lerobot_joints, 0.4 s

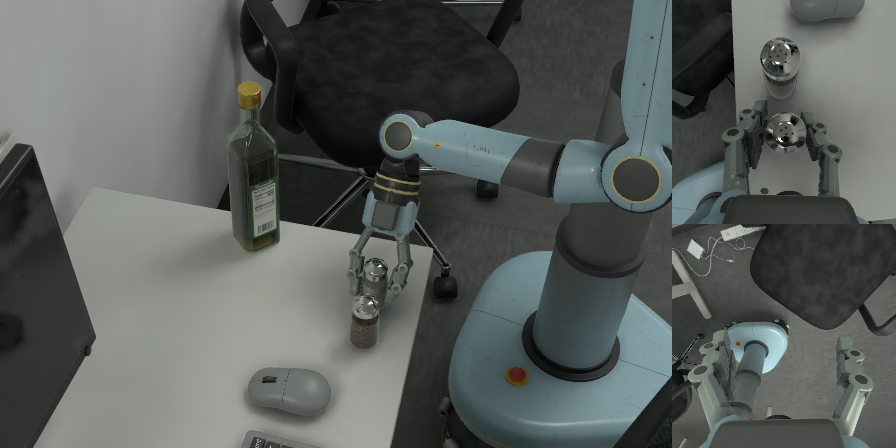R joints 30 0 86 0 -115 0, 516 -241 959, 0 0 -100, 0 -100 0, 104. L joints -15 20 99 -15 -89 101, 262 481 789, -5 57 -82, 100 9 0, 39. Torso joints 562. Camera -50 1356 1870, 27 -65 -71, -91 -41 2
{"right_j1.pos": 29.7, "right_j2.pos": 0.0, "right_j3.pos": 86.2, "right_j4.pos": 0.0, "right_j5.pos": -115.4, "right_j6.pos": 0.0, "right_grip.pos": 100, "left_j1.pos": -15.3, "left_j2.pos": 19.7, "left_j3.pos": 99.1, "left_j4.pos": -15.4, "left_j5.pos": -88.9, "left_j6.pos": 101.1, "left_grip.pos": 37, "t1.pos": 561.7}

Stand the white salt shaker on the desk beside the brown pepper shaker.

{"right_j1.pos": 29.7, "right_j2.pos": 0.0, "right_j3.pos": 86.2, "right_j4.pos": 0.0, "right_j5.pos": -115.4, "right_j6.pos": 0.0, "right_grip.pos": 100, "left_j1.pos": -15.1, "left_j2.pos": 19.5, "left_j3.pos": 98.6, "left_j4.pos": -15.5, "left_j5.pos": -88.5, "left_j6.pos": 101.1, "left_grip.pos": 58, "t1.pos": 561.7}
